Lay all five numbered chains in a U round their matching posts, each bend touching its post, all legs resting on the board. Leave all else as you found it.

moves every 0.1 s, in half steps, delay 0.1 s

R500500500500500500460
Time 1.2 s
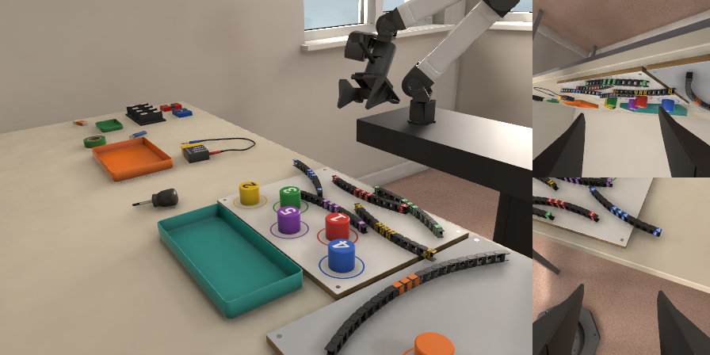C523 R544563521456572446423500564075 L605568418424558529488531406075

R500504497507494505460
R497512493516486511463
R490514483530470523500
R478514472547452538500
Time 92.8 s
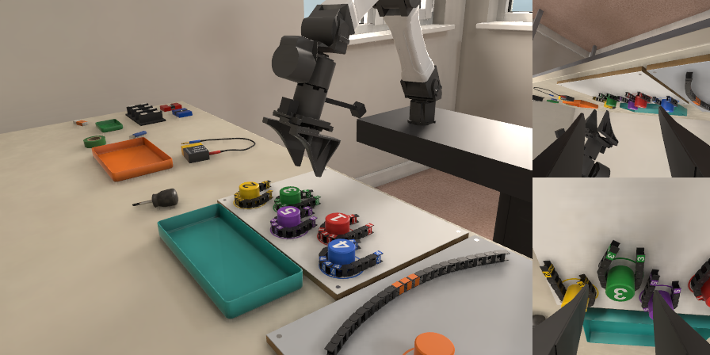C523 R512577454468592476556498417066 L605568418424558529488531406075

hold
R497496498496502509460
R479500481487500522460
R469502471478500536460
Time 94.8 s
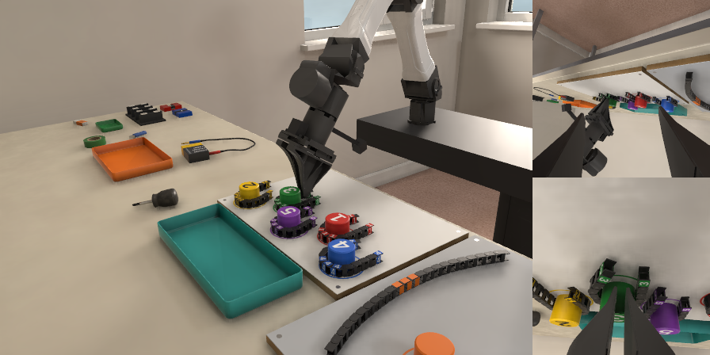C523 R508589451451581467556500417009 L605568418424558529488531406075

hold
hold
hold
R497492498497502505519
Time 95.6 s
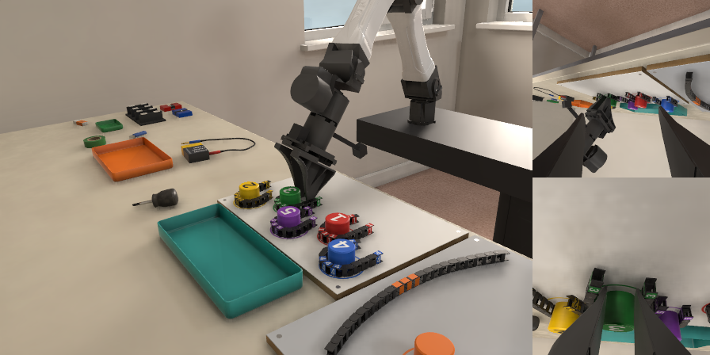C523 R510591452451581467556500417028 L605568418424558529488531406075

R534482514496504499500
R541484519499502494500
R541478521500500493500
R526454518500500493500
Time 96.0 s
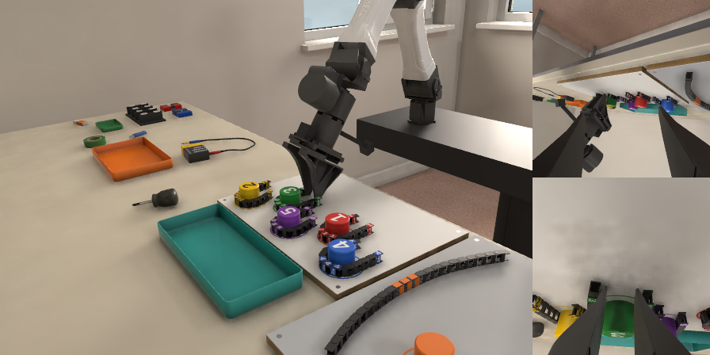C523 R514591455453582467556499417028 L605568418424558529488531406075

R513434516500500490500
R505432513508498481500
R499436509516496474500
R491434496514494473500
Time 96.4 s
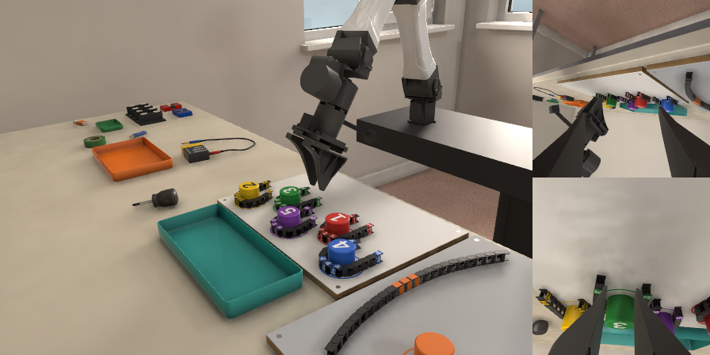C523 R515586457456584469556499417028 L605568418424558529488531406075

R491450496
R509490509516494474500
hold
hold
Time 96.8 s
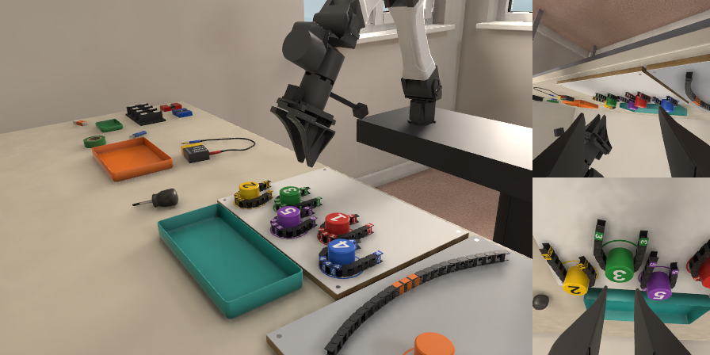C523 R511574453460586469556497417028 L605568418424558529488531406075

hold
R517492514502494494540
R522464513494490501540
R544450524496482502536
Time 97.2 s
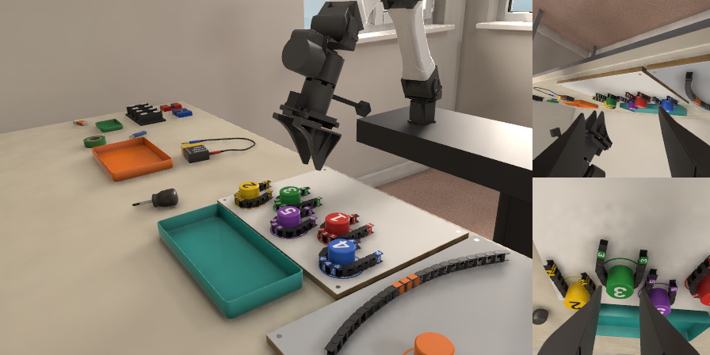C523 R513575455464589472557497418061 L605568418424558529488531406075

R571440542497476500500
R589426555498470499500
R598426569502468497500
R605436576505466493500
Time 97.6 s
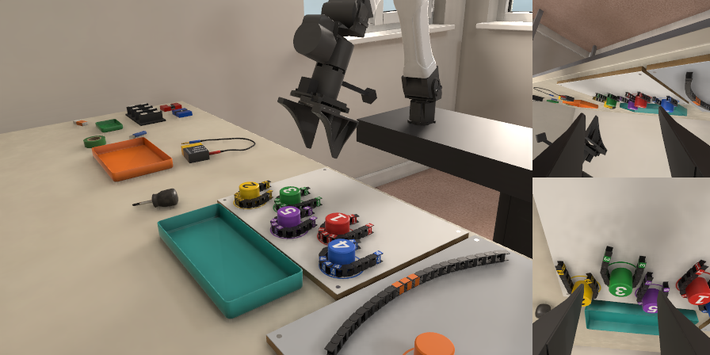C523 R521567461465588468564498423075 L605568418424558529488531406075

R604448578509466491500
R588462566507470490500
R571472552507474490500
hold
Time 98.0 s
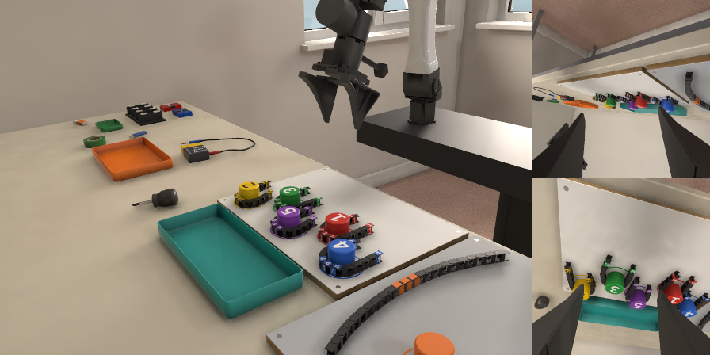C523 R532559470469588465572498431075 L605568418424558529488531406075

R538496522
R531502515
hold
hold
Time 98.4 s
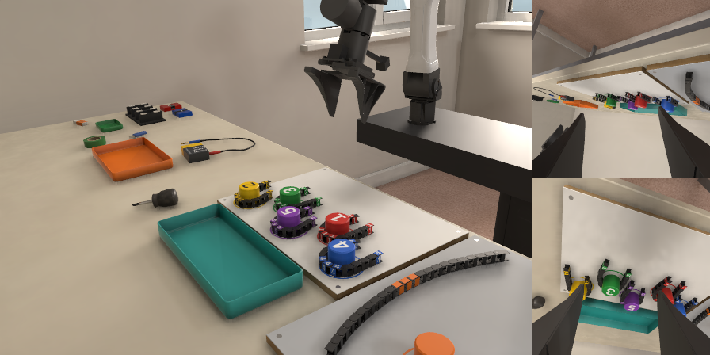C523 R534558472471589466574498433075 L605568418424558529488531406075

hold
hold
hold
hold
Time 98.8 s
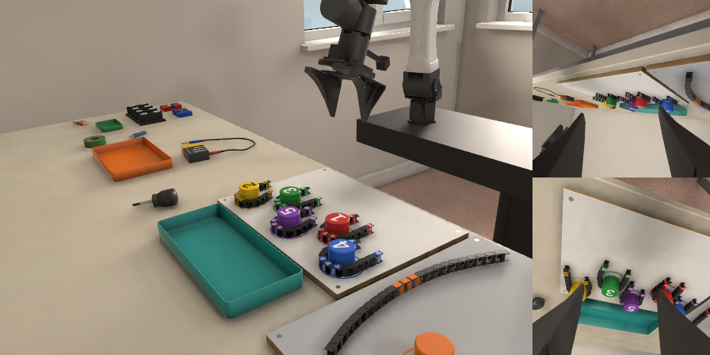C523 R534558472471589466575498433075 L605568418424558529488531406075

hold
hold
hold
hold
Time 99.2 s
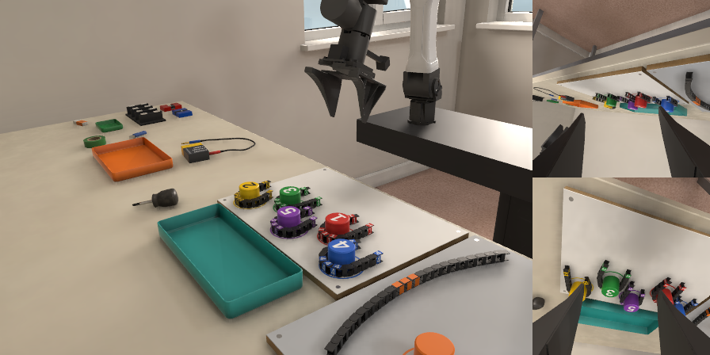C523 R534558472471589466575498433075 L605568418424558529488531406075

done
